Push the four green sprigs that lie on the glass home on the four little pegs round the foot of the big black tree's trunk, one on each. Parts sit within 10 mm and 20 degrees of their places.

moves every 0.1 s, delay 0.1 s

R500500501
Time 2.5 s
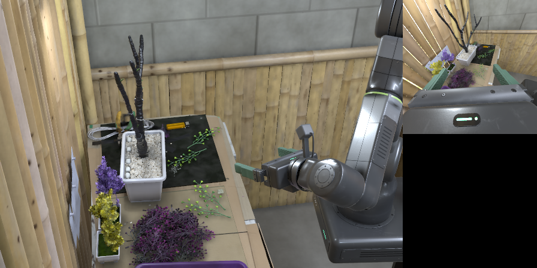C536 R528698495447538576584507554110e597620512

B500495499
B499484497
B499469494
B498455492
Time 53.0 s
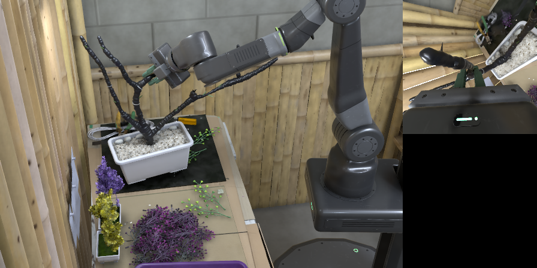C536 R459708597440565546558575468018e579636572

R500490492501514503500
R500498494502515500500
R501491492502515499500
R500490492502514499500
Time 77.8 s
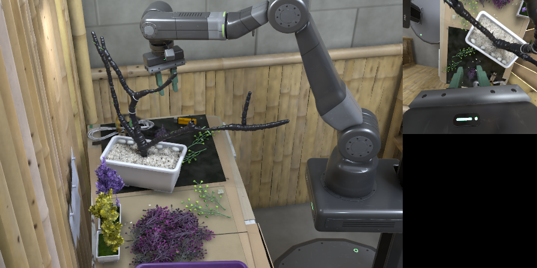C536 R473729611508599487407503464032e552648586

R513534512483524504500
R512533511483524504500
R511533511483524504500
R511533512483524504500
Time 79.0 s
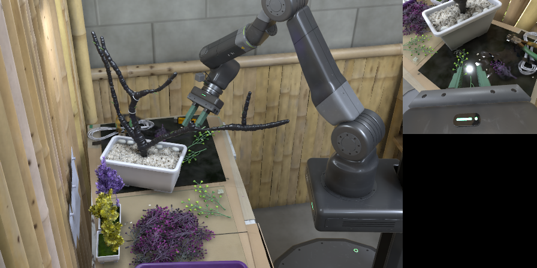C536 R486772627448567446427498568032e554658619

R502523500
R501512500
R501503500
hold
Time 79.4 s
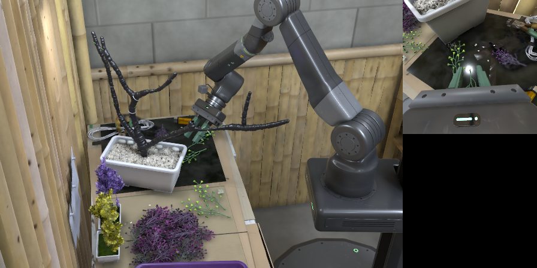C536 R487785629443564449433501575032e550664625

hold
hold
hold
R500499498
R500499497
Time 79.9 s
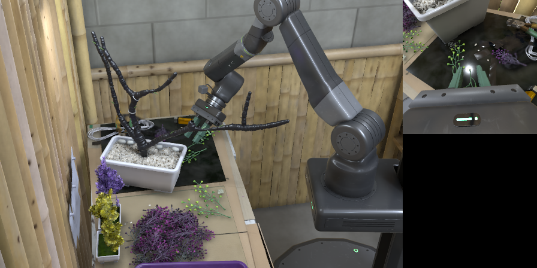C536 R487785629443564449433500575032e550664625

hold
hold
hold
R501500499500500500482
R501502499
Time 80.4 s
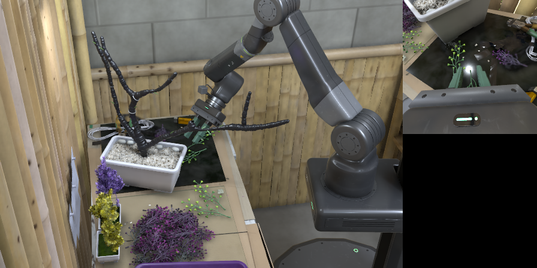C536 R487785628443564449433500575032e550663624

R500504499
R500504498
R500504498
R500504498
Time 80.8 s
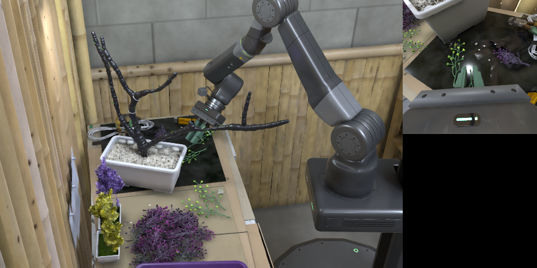C536 R487787628443564449433501575014e549665625

R500503498
R500503498
R501503499
R501503500
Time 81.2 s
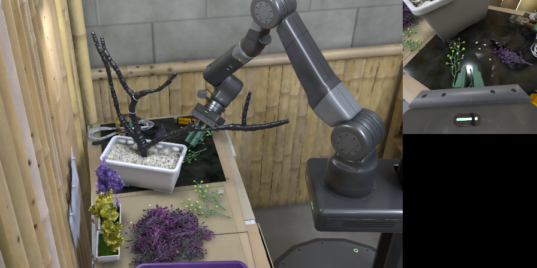C536 R487789628443564449433501574014e548666626

R501502500
R500501499
R500501499
R501501499
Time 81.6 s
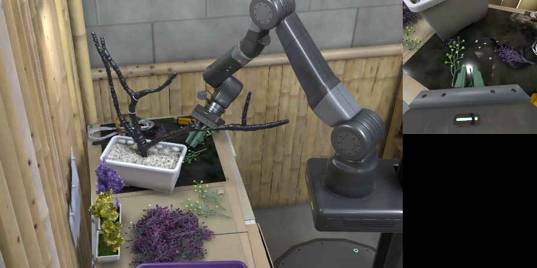C536 R487790628443564449433501575014e547667626

R501501499
R501502499
hold
R501499499
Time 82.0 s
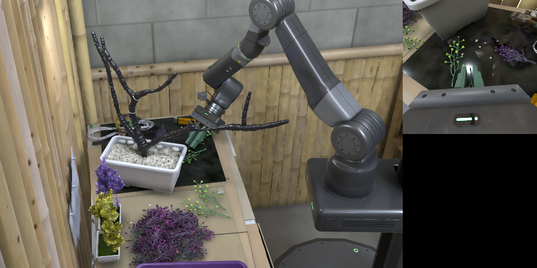C536 R487790628443564449433500575014e547667627

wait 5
R500499499500500500486
hold
hold
hold
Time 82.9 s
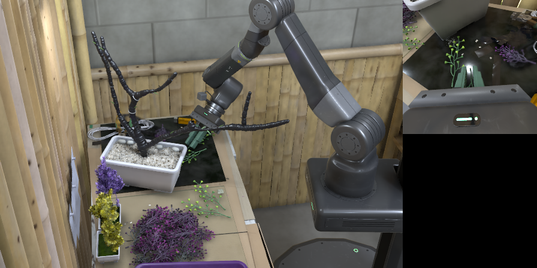C536 R486790627443564449433501575014e547667626

hold
hold
hold
R501498500
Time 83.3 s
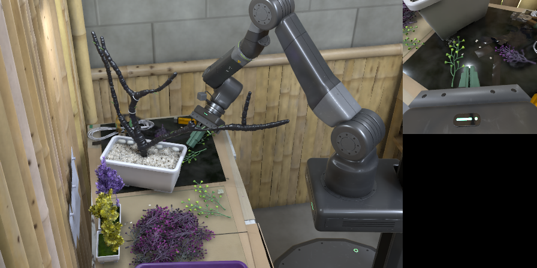C536 R486790627443564449433501575002e547667626

R501495500
R501490499
R501486499
R501488499
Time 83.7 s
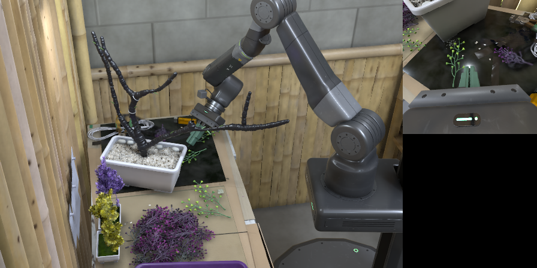C536 R487787628443564449433501575002e548666626

R501494499
hold
hold
hold
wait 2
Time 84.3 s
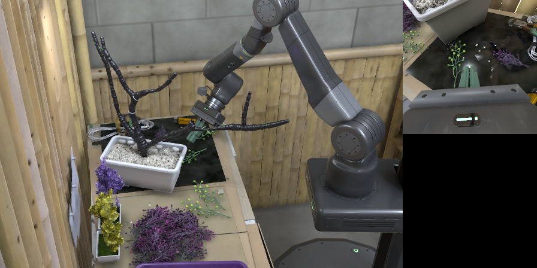C536 R487785628443564449433501575002e549664624

hold
R500485499500499501500
R497471497500497501500
R487469491501489501500
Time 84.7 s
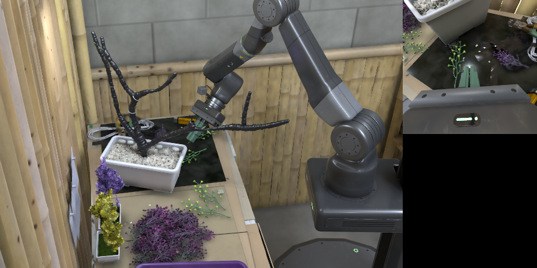C536 R486783628443564448433501574002e550663624

R476474483502480502500
R468477479503474502500
R465478477503471502500
R465479476504470502500
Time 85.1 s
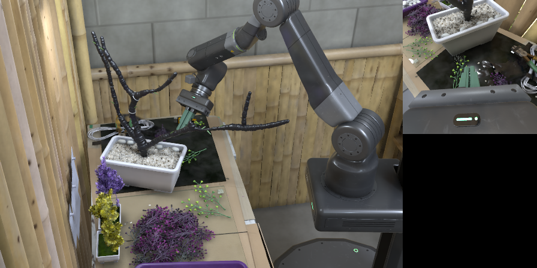C536 R479772623454564439419498558002e547661617

R465478477504470502500
R464478477505470502500
R464479477506471502500
R467481478506473502500
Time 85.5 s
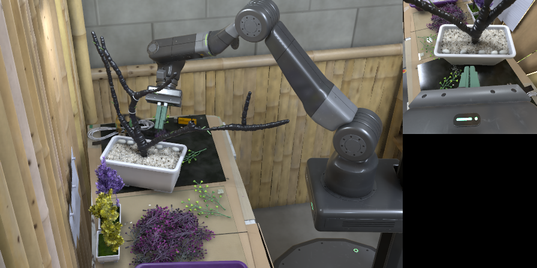C536 R461762612488569428401493510002e534670610

R471485479506476502500
R482499480504483502500
R494513482502491502500
R502517486
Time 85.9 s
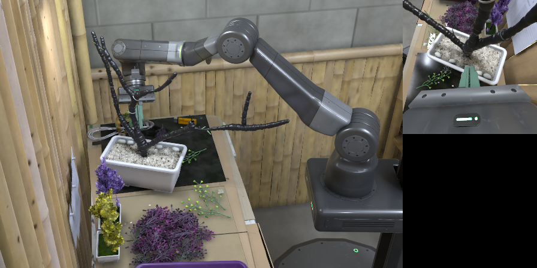C536 R448757603511575434404491474002e522681603

R504513489
R503506494500500500500
hold
hold
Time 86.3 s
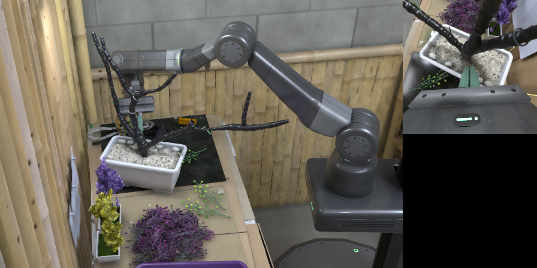C536 R449763598512575435405491471002e521682601

hold
hold
hold
hold
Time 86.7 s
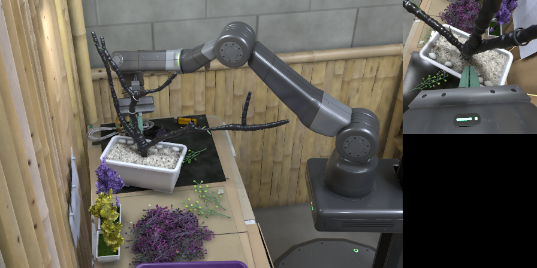C536 R449763598513575435405491471002e521682601

hold
hold
hold
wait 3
R501500497
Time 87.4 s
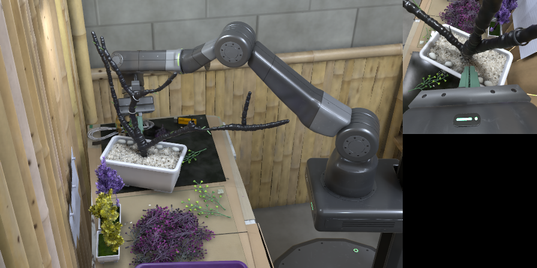C536 R449763598512575435405491471002e521682601

R502500495
R502500494
R503500494
R503500495
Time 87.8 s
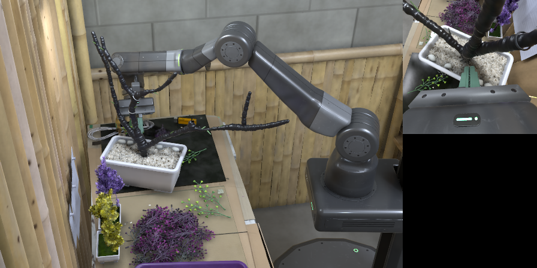C536 R449763597512575435405491471002e521681600

R502499497
R501499498
R502500498
R502500497
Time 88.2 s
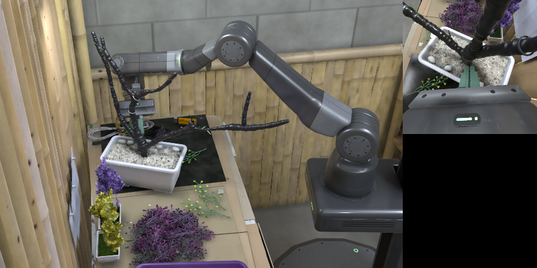C536 R450764595513575435405491471002e521680599

R502499497
R502499497
R502500497
R503500496
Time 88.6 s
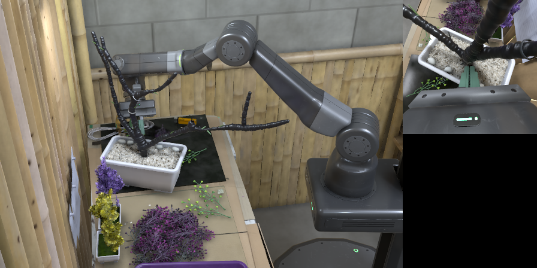C536 R450764594512575435405491471002e522680598

R503500496
hold
R503500496
hold
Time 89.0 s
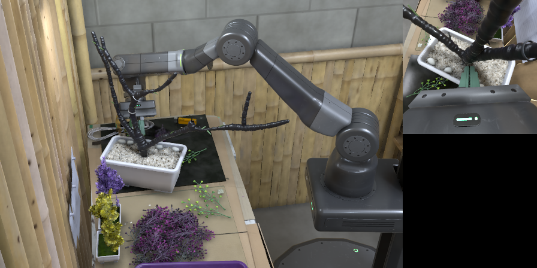C536 R450764594512575435405490471002e522679598

hold
R502500498
R501499500
R500499501
R500499502
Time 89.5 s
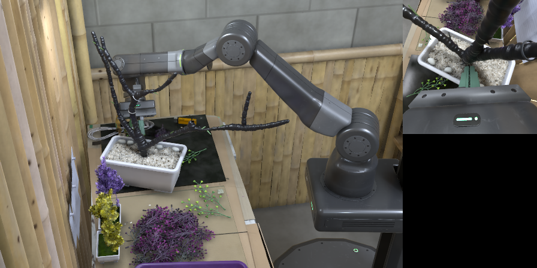C536 R450764594512575435405490471002e522679598

R500499502
hold
hold
hold
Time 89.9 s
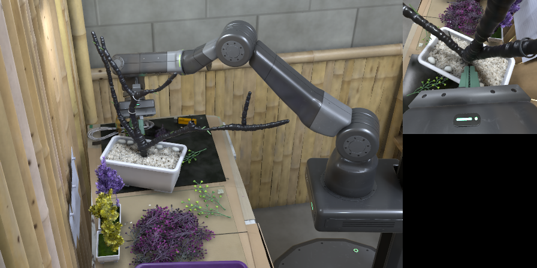C536 R450764595513575435405491471002e521680599

hold
hold
R501499500
hold
hold
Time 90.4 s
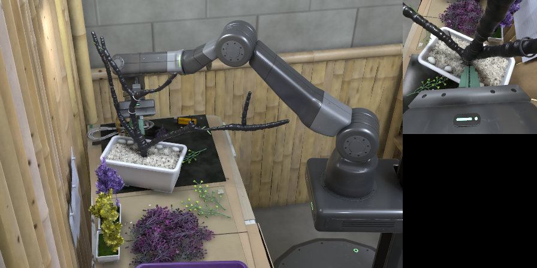C536 R450764595513575435405491471002e521680599

hold
hold
hold
hold
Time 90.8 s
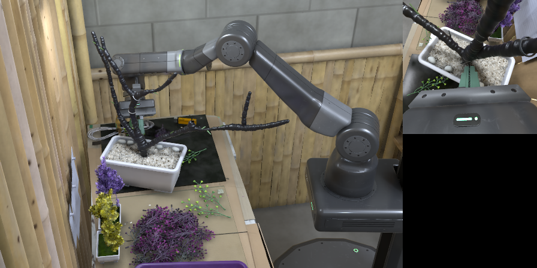C536 R450764595512575435405491471002e521680599

hold
hold
hold
hold
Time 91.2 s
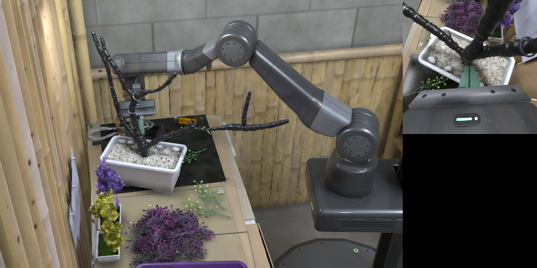C536 R450764595512575435405491471002e521680599

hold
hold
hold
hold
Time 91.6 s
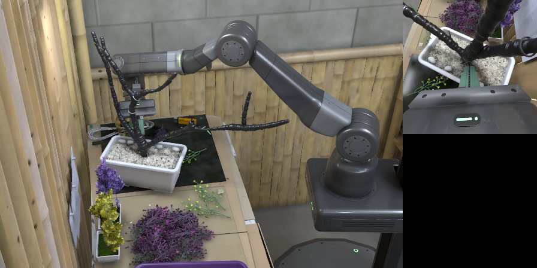C536 R450764595512575435405491471002e521680599

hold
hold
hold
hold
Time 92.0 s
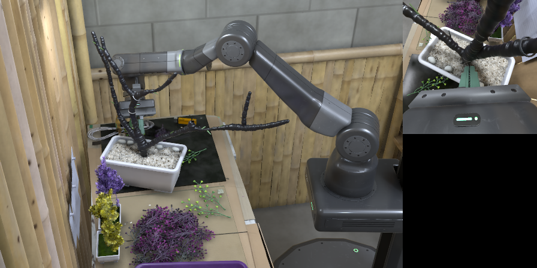C536 R450764595512575435405491471002e521680599

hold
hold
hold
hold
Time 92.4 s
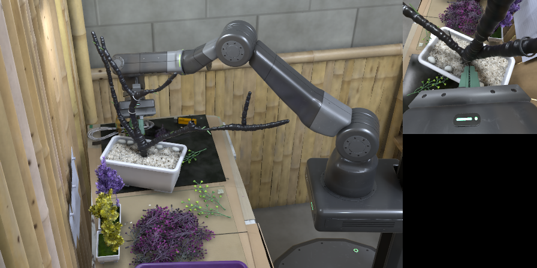C536 R450764595512575435405491471002e521680599

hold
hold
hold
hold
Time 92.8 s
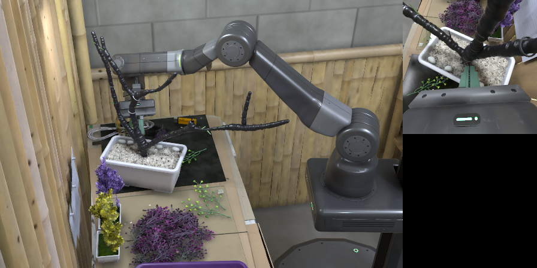C536 R450764595512575435405491471002e521680599

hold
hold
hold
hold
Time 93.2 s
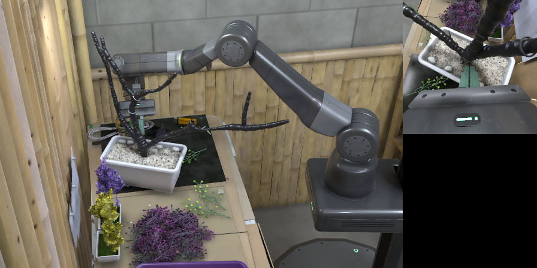C536 R450764595512575435405491471002e521680599

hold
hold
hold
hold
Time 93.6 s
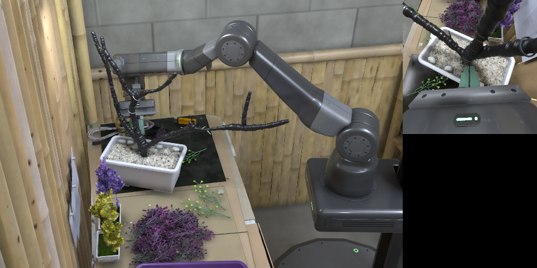C536 R450764595512575435405491471002e521680599

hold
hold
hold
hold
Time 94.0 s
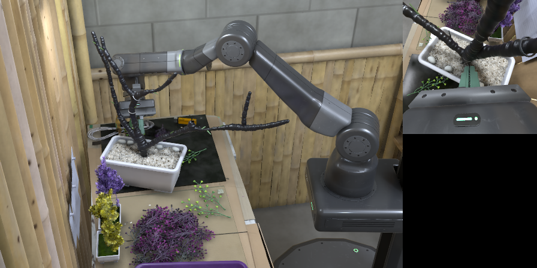C536 R450764595512575435405491471002e521680599

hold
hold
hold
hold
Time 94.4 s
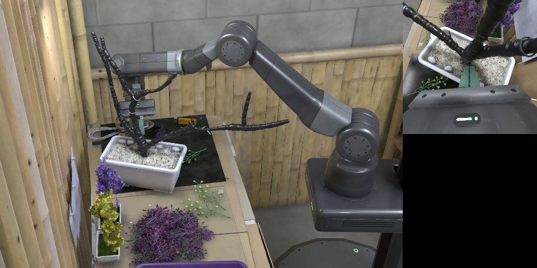C536 R450764595512575435405491471002e521680599

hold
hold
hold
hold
